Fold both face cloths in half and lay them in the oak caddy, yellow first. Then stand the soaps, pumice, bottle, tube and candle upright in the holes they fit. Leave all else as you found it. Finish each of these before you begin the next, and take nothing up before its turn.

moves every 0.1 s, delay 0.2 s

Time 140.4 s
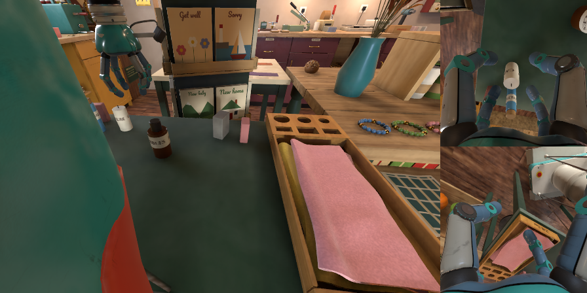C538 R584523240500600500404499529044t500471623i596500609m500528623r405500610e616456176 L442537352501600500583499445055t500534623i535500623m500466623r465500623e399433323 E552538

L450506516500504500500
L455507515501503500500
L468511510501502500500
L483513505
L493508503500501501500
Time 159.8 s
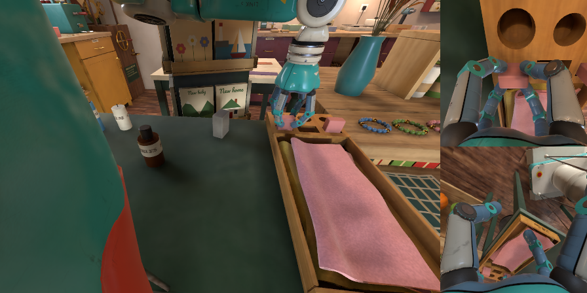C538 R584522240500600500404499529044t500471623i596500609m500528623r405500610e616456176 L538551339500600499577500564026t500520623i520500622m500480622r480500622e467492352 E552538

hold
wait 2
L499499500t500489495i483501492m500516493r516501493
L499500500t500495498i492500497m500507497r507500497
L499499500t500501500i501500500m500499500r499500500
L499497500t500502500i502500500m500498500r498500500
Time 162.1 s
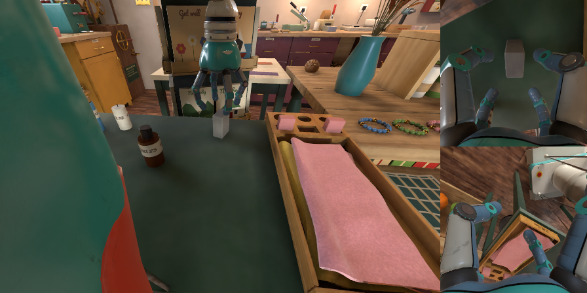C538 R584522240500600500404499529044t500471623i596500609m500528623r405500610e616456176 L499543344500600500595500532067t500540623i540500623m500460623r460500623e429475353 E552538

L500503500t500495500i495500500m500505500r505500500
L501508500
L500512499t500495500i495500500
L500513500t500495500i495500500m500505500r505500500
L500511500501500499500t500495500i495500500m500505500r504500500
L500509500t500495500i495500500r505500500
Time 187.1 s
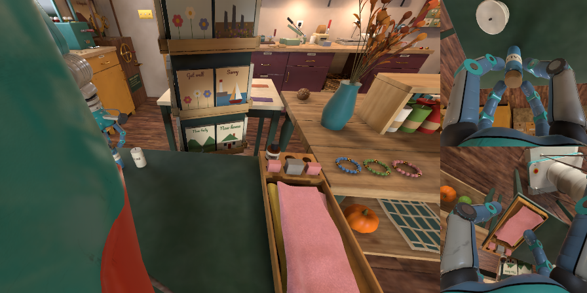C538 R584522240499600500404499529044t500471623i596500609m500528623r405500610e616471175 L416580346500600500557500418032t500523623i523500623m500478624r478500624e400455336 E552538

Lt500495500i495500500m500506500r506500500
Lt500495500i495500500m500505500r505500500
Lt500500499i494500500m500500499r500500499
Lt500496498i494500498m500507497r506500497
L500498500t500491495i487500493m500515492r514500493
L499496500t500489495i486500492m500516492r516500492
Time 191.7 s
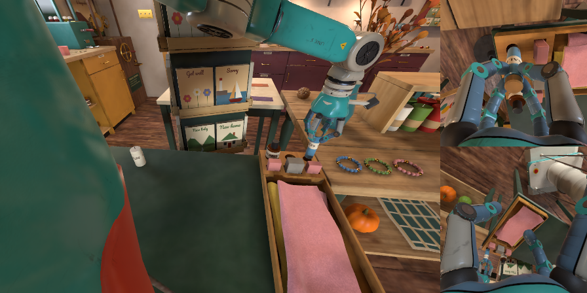C538 R584521240499600500404499529044t500471623i596500609m500528623r405500610e616470175 L567571349500600500557500418018t500517623i516500623m500485623r485500623e500495333 E552538

Lm498519489
Lm498519490
Lm498519490
L499498499m498519489
Lm498519489
Lm498519489
Lm498519489
Lm498519490
Lm498519490
L499500500m498519490
L499501500m498519489
L500501500m498519489
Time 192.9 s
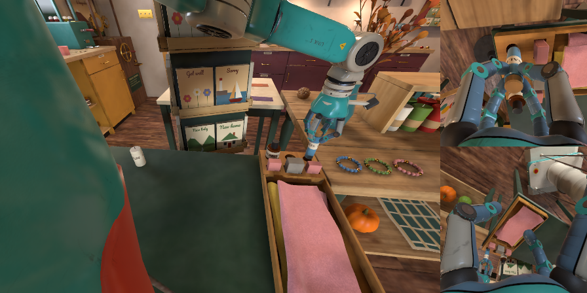C538 R584521240499600500404499529044t500471623i596500609m500528623r405500610e616470175 L567571349500600501557500418018t500516623i516500623m500485623r485500623e499495333 E552538

L500501500m497519489
L500503500m497519489
L499504500m497519490
L499504499m497519490
L499504499m497519490
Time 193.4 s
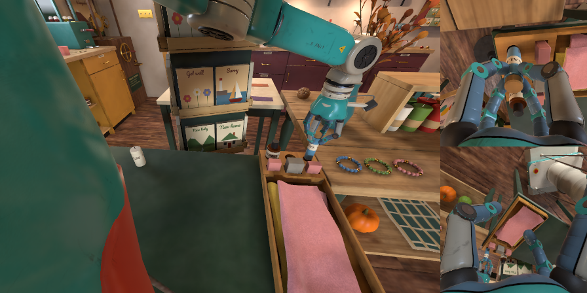C538 R584521240499600500404499529044t500471623i596500609m500528623r405500610e616470175 L567572350500600501557500418018t500517623i516500623m500485623r485500623e500496332 E552538

L499504499m497519489
L499504500m497519489
L499504500m497519489
L499504500m497519489
L500503499m497519490
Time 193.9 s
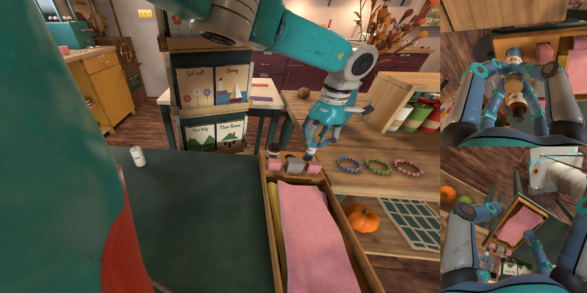C538 R584521240499600500404499529044t500471623i596500609m500528623r405500610e616470175 L567576349500600500557500418018t500517623i516500623m500485623r485500623e501498330 E552538

L500503499m497519490
L499504499t499487494m497519490
L499504499m497519489
L499504500m497519489
Lm497519490
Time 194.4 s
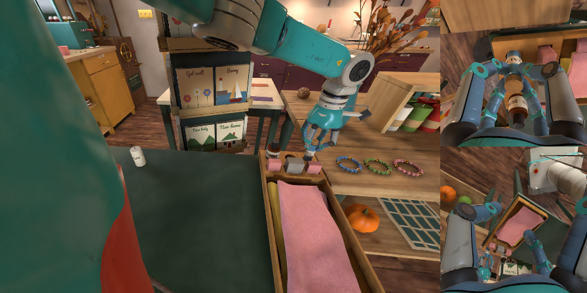C538 R584521240499600500404499529044t500471623i596500609m500528623r405500610e616470175 L567579349500600500557500418018t500516623i516500623m500485623r485500623e502499328 E552538

L499498499m497519490
Lm497519490
Lt499487493m497519489
Lt499487493m497519489
Lt499487493m497519489
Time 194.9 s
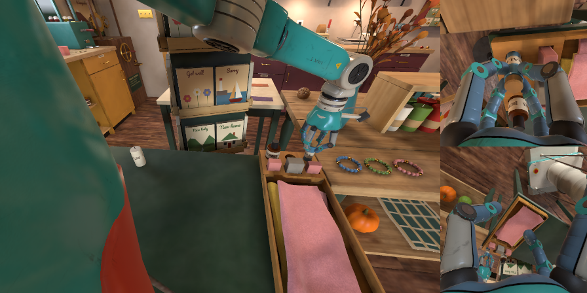C538 R584521240499600500404499529044t500471623i596500609m500528623r405500610e616470175 L567580349500600501557500418018t500517623i516500623m500485623r485500623e503499327 E552538

Lm497519489
Lt499489495i484500492m498517492r517500491
L500499500t500495498i493500497m499507497r508500497
L500500500t500501500i501500500m500499500r499500500
L499499499t500502500i502500500m500498500r498500500
L499497499t500503500i503500500m500497500r497500500
L498490500t500504500i504500500m500496500r496500500
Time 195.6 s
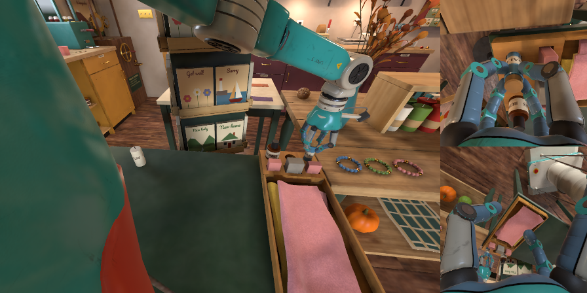C538 R584521240499600500404499529044t500471623i596500609m500528623r405500610e616470175 L567580350500600501557500418021t500518623i518500623m500484623r483500623e503499327 E552538

L497481500t500510500i510500500m500489500r489500500
L488471500t500513500i514500500m500485500r485500500
L477465500
L462473501t500506500
L452487501
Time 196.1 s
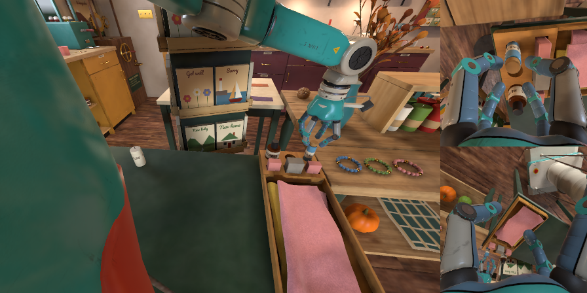C538 R584521240499600500404499529044t500471623i596500609m500528623r405500610e616470175 L564570349500600501557501418045t500530623i529500623m500472623r471500623e497496334 E552538

L447497500499500501500
L447501500
L447503500
L447503501
L447503501
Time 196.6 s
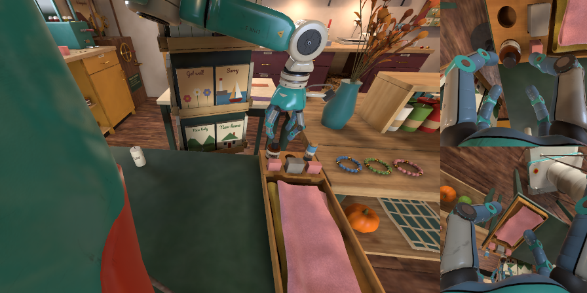C538 R584521240499600500404499529044t500471623i596500609m500528623r405500610e616470175 L537566349500600500557500418054t500534623i534500623m500467623r466500623e471491350 E552538

L447503501
L448502501
L447502501
L447503500
L447503500
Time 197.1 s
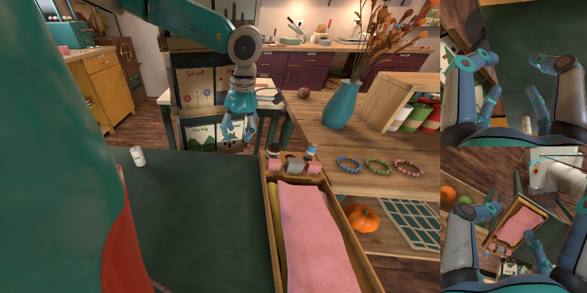C538 R584521240499600500404499529044t500471623i596500609m500528623r405500610e616470175 L509568350500600500557500418054t500534623i534500623m500467623r466500623e445487354 E552538

L447503501
L447503502
L447503501
L447503500
L447503501
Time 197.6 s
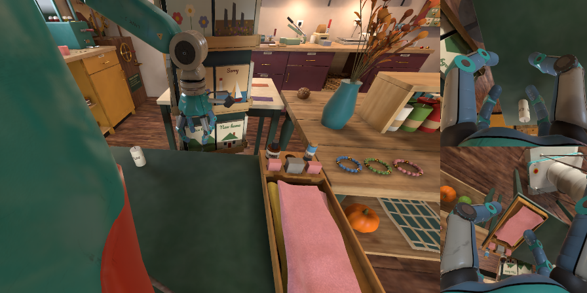C538 R584521240499600500404499529044t500471623i596500609m500528623r405500610e616470175 L480570350500600500557500418054t500534623i534500623m500467623r466500623e422477350 E552538

L447503501
L447503501
L448503501
L450504501
L454506501
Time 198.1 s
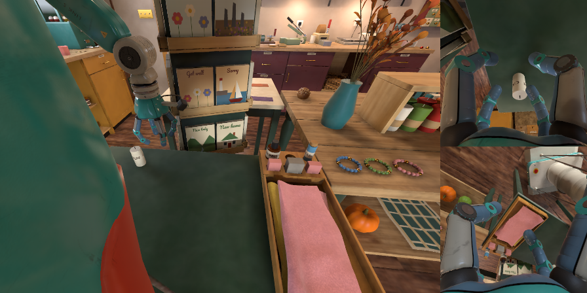C538 R584521240499600500404499529044t500471623i596500609m500528623r405500610e616470175 L451572349500600499557500418054t500534623i534500623m500467623r466500623e407463343 E552538

L465509501
L478511501501500500500
L489508500
hold
hold
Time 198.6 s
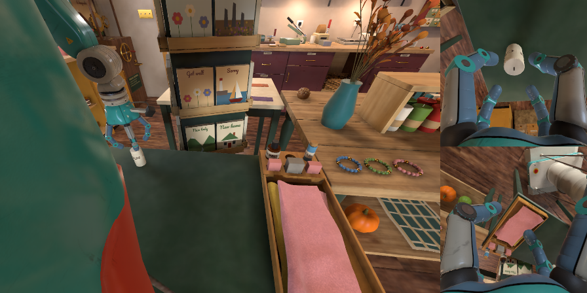C538 R584521240499600500404499529044t500471623i596500609m500528623r405500610e616470175 L432577349500600500557500418054t500534623i534500623m500467623r466500623e402458339 E552538

hold
L500499500
hold
L500500501
hold
L500499500
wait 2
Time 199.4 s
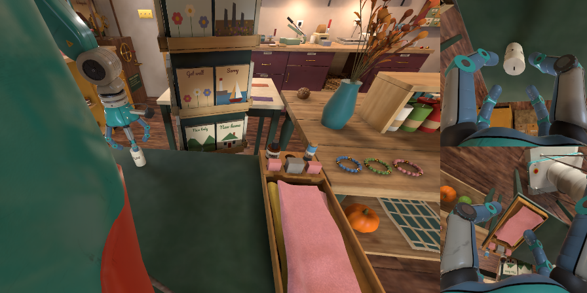C538 R584521240499600500404499529044t500471623i596500609m500528623r405500610e616470175 L432577350500600500557500418054t500534623i534500623m500467623r466500623e402458339 E552538

L500503499t500495500i495500500m500505500r505500500
L500509499
L499513499t500495500i495500500m500505500r505500500
L499513499t500495500i495500500m500505500r505500500
L499512499t500495500i495500500m500505500r505500500
L499509500t500495500i495500500m500505500r505500500
L500505499t500495500i495500500m500505500r505500500
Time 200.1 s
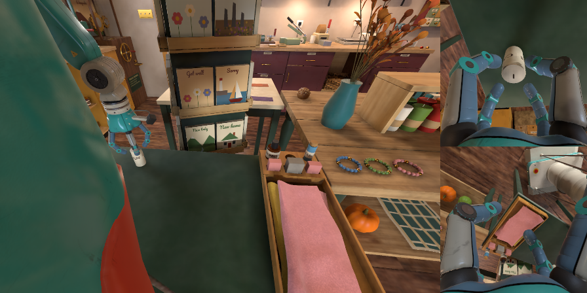C538 R584521240499600500404499529044t500471623i596500609m500528623r405500610e616470175 L432583349500600500557500418042t500528623i528500623m500472623r472500623e403463340 E552538

Lt500495500i495500500m500505500r505500500
Lt500495500i495500500m500505500r505500500
Lt500499500i495500500m500506500r505500500
Li500500499m500501500r505500500
Lt500494497i492500497m500508496r507500497
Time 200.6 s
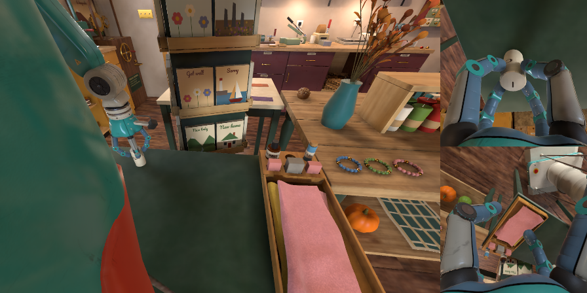C538 R584521240499600500404499529044t500471623i596500609m500528623r405500610e616470175 L432585349500600500557500418029t500521624i522500624m500478624r479500623e403466340 E552538

L500497500t500488495i485500493m500515493r514500493
L501495500t500488495i484500493m500516493
L502488500m500515493
L506481500
L521476499i486500494
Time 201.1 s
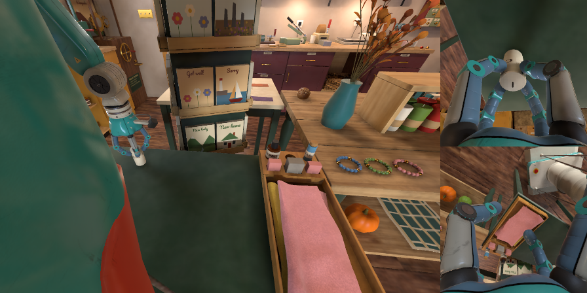C538 R584521240499600500404499529044t500471623i596500609m500528623r405500610e616470175 L432584349500600500557500418027t500520623i521500623m500480623r481500623e403465340 E552538

L536475499
L546480499
L551486499
L552489499
L552490498e522520514
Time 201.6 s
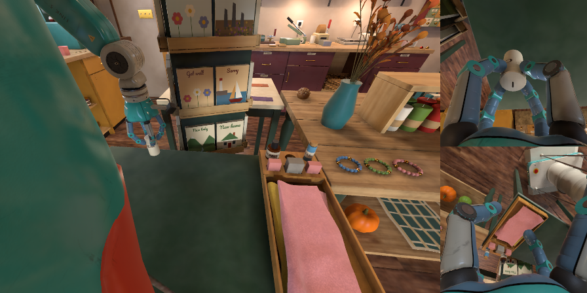C538 R584521240499600500404499529044t500471623i596500609m500528623r405500610e616470175 L449573349500600500557500418027t500520623i521500623m500480623r481500623e405462341 E552538

L552490498
L553490499
L553490499
L553490499499501499500
L552490499
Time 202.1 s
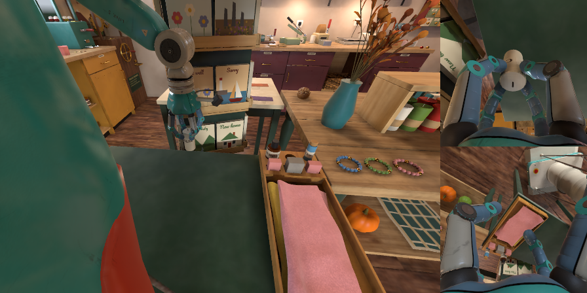C538 R584521240499600500404499529044t500471623i596500609m500528623r405500610e616470175 L478568350500600500557500418026t500520623i521500623m500480623r481500623e417473348 E552538

L552490498500500500500
L552489498
L553489499
L552490499
L552490498
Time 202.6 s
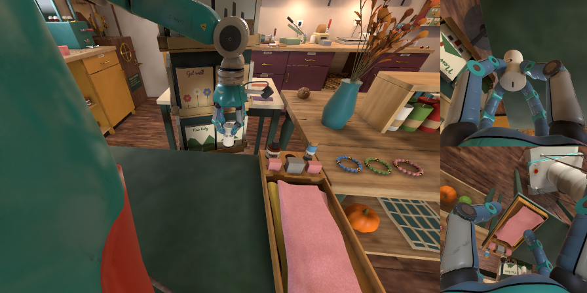C538 R584521240499600500404499529044t500471623i596500609m500528623r405500610e616470175 L507564350500600500557500418026t500520623i521500623m500480623r481500623e437483354 E552538

L552489498
L552490499
L551492499
L549496498i485501493m501515493r514501493
L541507498i485501493m501515493r514501493
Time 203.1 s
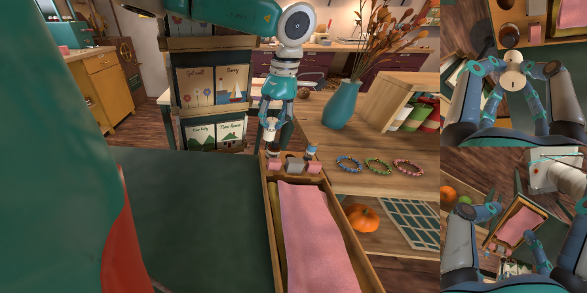C538 R584521240499600500404499529044t500471623i596500609m500528623r405500610e616470175 L536559350500600500557500418026t500520623i521500623m500480623r481500623e464488352 E552538

L531518499t500488494i483501492m501517492r516501492
L518526500t500486494i481501491m501519491r518501491
L508528500t500486493i480501490m501520490r519501490
L502525500t500488495i483501492m501517492r516501492
L500519499t500489495i485501493m501515493r514501493
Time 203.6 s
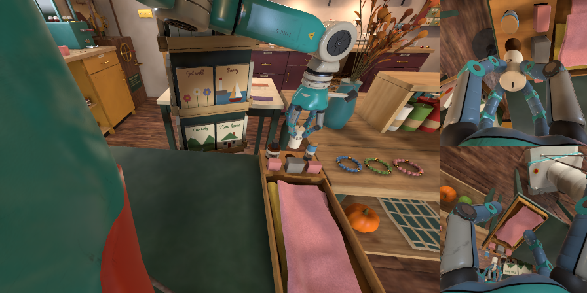C538 R584521240499600500404499529044t500471623i596500609m500528623r405500610e616470175 L554568350499600500557500418026t500519623i520500623m500480623r481500623e484494344 E552538

L500510499t500490496i486501494m501514494r513501494
Li486501494m501514494r513501494
L499499499i486501494m501514494r513501494
Li486501494m502514494r513501494
Li486501494m502514494r513501494
L499498500i486501494m502514494r513501494
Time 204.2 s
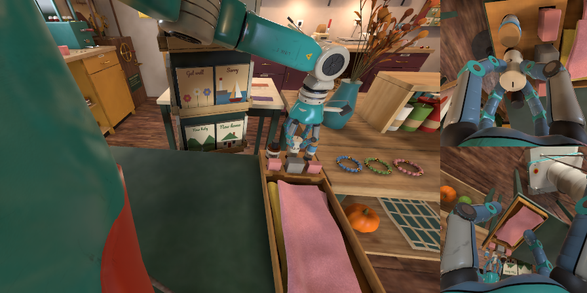C538 R584521240499600500404499529044t500471623i596500609m500528623r405500610e616470175 L554576350500600500557500418027t500520623i521500623m500480623r481500623e487498341 E552538

Li486501494m502514494r513501494
L499497499i486501494m502514494r513501494
Li486501494m502514494r513501494
Li486501494m502514494r513501494
L499498500i486501494m502514494r513501494
Li486501494m502514494r513501494
L499500499i486501494m502514494r513501494
L500502499500500498500i486501494m502514494r513501494
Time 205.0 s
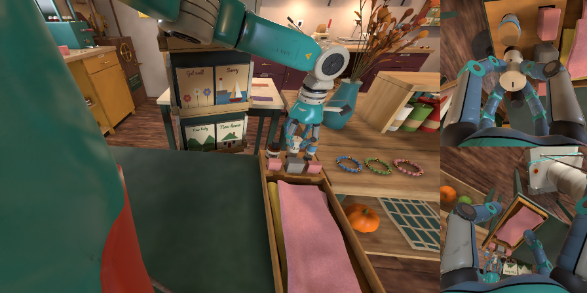C538 R584521240499600500404499529044t500471623i596500609m500528623r405500610e616470175 L554575350500600500557500418027t500520623i521500623m500480623r481500623e486498341 E552538

L500504499i486501494m502514494r513501494
L499504499i486501494m502514494r513501494
L499504499i486501494m502514494r513501494
L500503499i486501494m502514494r513501494
L500503499i486501494m502514494r513501494
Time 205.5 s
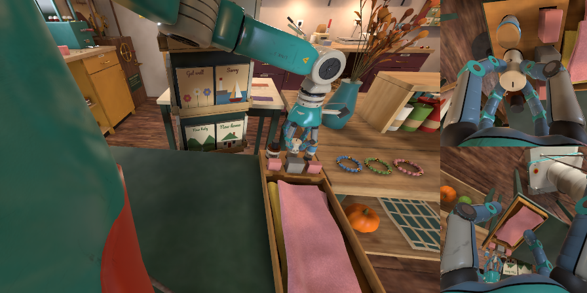C538 R584521240499600500404499529044t500471623i596500609m500528623r405500610e616470175 L554578350502600500557499418027t500520623i521500623m500480623r481500623e486499341 E552538

L499504500i486501494m502514494r513501494
L499504500i486501494m502514494r513501494
L500504499i486501494m502514494r513501494
L500504499i486501494m502514494r513501494
L499504500i486501494m502514494r513501494
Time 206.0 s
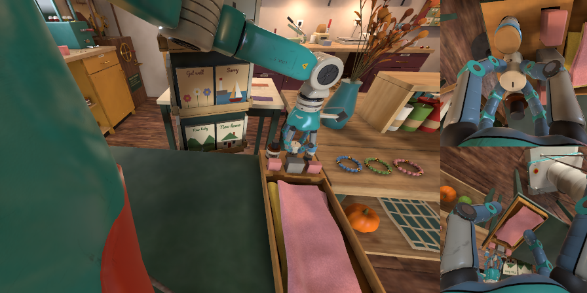C538 R584521240499600500404499529044t500471623i596500609m500528623r405500610e616470175 L555581350502600500557499418027t500520623i521500623m500480623r481500623e487501340 E552538

L499504500t500489495i486501494m502514494r513501494
L499504499i486501494m502514494r513501494
L499504499i486501494m502514494r513501494
L499504500i486501494m502514494r513501494
L499503500i486501494m502514494r513501494
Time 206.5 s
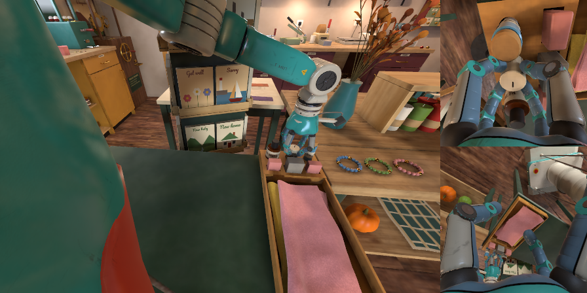C538 R584521240499600500404499529044t500471623i596500609m500528623r405500610e616470175 L555584350502600500557499418026t500520623i521500623m500480623r481500623e488502338 E552538

L499498499t500488495i484501493m502516493r515501493
Lt500487494i483501492m502517492r516501492
Li483501492m502517492r516501492
Li483501492m502517492r516501492
Li483501492m502517492r516501492
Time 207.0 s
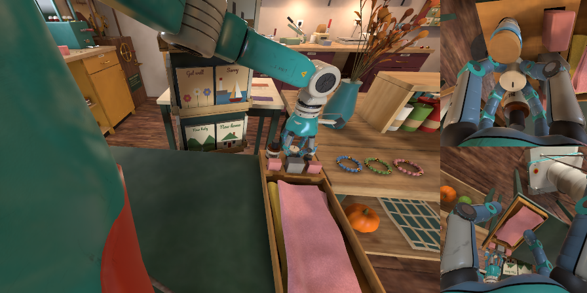C538 R584521240499600500404499529044t500471623i596500609m500528623r405500610e616470175 L555584350502600500557499418026t500519623i521500623m500480623r481500623e488503338 E552538

Li483501492m502517492r516501492
L499499500t500490495i486501494m502514494r513501494
Lt500496498i494500498m501505498r505500498
L499500500t500501500i501500500m500499500r499500500
L499499500t500502500i502500500m500498500r498500500
L499497500t500503500i503500500m500497500r497500500
L499489500t500504500i504500500m500496500r496500500
L500480499t500504500i504500500m500496500r496500500
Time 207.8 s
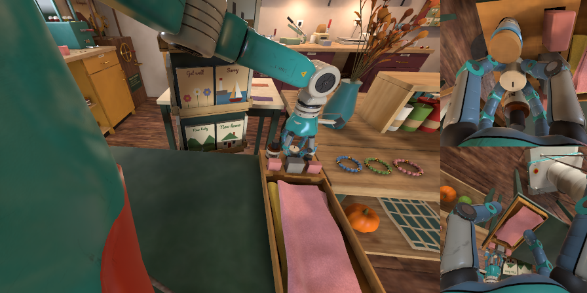C538 R584521240499600500404499529044t500471623i596500609m500528623r405500610e616470175 L554584350502600500557499418031t500522623i523500623m500478623r479500623e488503338 E552538

L500469499i502500500
L499460499m500499500r498500500
L499455499499500501500
L498455498
L493456495500500501500
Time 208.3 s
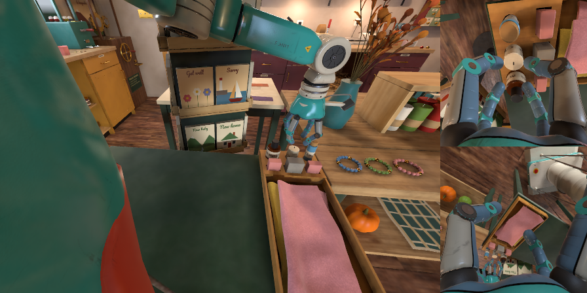C538 R584521240499600500404499529044t500471623i596500609m500528623r405500610e616470175 L554570350502600500557499418039t500526623i526500623m500474623r474500623e485496343 E552538

L485460491
L473471483
L463484476
L457493472
L456496471500500501500
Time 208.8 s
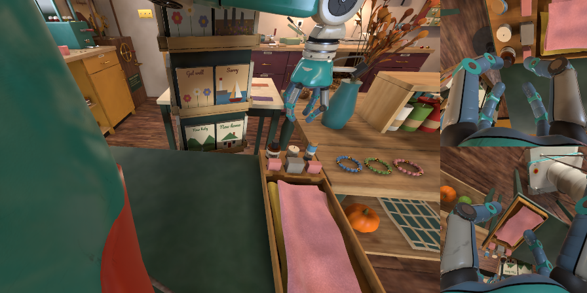C538 R584521240499600500404499529044t500471623i596500609m500528623r405500610e616470175 L546551345501600500557500418039t500526623i526500623m500474623r474500623e477485350 E552538

L458496472
L461497474
L468498479
L478498486
L489498492
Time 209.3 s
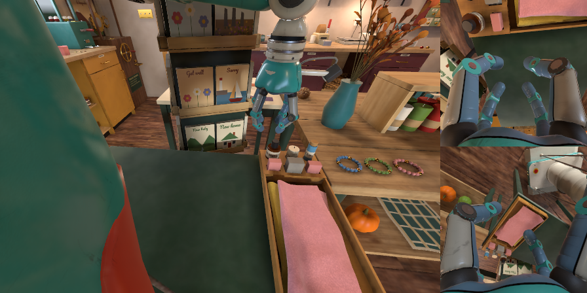C538 R584521240499600500404499529044t500471623i596500609m500528623r405500610e616470175 L524548329501600500557500418039t500526623i526500623m500474623r474500623e458483354 E552538

hold
hold
hold
hold
hold
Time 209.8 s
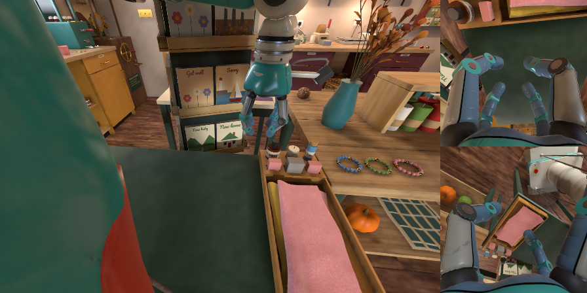C538 R584521240499600500404499529044t500471623i596500609m500528623r405500610e616470175 L520548327500600500557500418039t500526623i526500623m500474623r474500623e454483355 E552538

hold
hold
hold
hold
hold
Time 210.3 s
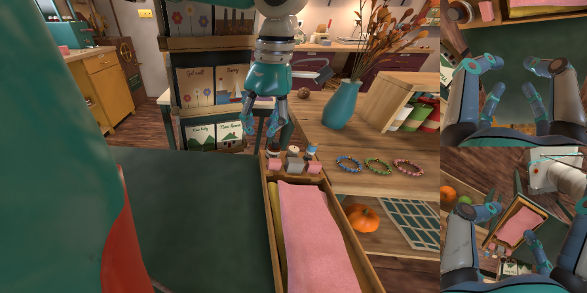C538 R584521240499600500404499529044t500471623i596500609m500528623r405500610e616470175 L520548327500600500557500418039t500526623i526500623m500474623r474500623e455483355 E552538

hold
hold
hold
hold
hold
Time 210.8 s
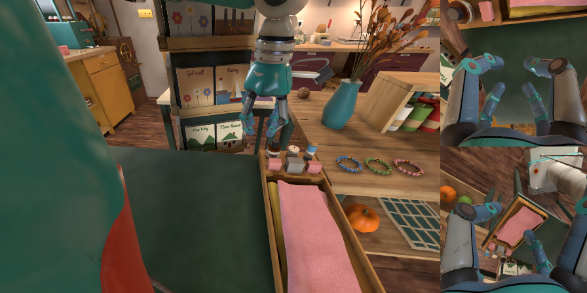C538 R584521240499600500404499529044t500471623i596500609m500528623r405500610e616470175 L520548327500600500557500418039t500526623i526500623m500474623r474500623e455483355 E552538

done
